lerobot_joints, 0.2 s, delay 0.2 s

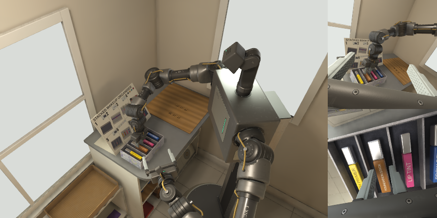R joints 70 27 -99 84 -69 -17 5, 523 -215 99, 3 0 -100, -65 -76 -3, 29. L joints 39 59 -51 128 -20 14 -111, 436 116 425, 18 -98 -7, -98 -19 8, 110. Torso joints 903. Base. Camera 479 778 1381, -8 -71 -70, -99 11 0
{"right_j1.pos": 70.4, "right_j2.pos": 27.0, "right_j3.pos": -98.9, "right_j4.pos": 83.8, "right_j5.pos": -68.7, "right_j6.pos": -16.9, "right_j7.pos": 5.4, "right_grip.pos": 26, "left_j1.pos": 38.9, "left_j2.pos": 58.8, "left_j3.pos": -51.4, "left_j4.pos": 127.8, "left_j5.pos": -19.8, "left_j6.pos": 14.0, "left_j7.pos": -110.6, "left_grip.pos": 100, "t1.pos": 903.4, "forward.pos": 0.0, "left.pos": 0.0, "turn_left.pos": 0.0}

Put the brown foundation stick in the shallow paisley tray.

{"right_j1.pos": 67.4, "right_j2.pos": 47.0, "right_j3.pos": -98.6, "right_j4.pos": 115.9, "right_j5.pos": -57.2, "right_j6.pos": -44.4, "right_j7.pos": 7.3, "right_grip.pos": 63, "left_j1.pos": 38.9, "left_j2.pos": 58.9, "left_j3.pos": -51.4, "left_j4.pos": 127.8, "left_j5.pos": -19.8, "left_j6.pos": 14.1, "left_j7.pos": -110.6, "left_grip.pos": 100, "t1.pos": 903.3, "forward.pos": 0.0, "left.pos": -0.1, "turn_left.pos": 0.0}
